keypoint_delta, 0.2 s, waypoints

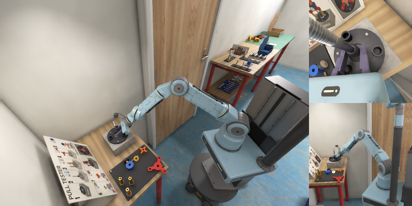R -273 759 592, -78 57 -25, -31 0 95, 30. Base. Camera 870, -1 66 75, 100 2 0

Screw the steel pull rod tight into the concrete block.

R498501511508499485500499482 B500500500
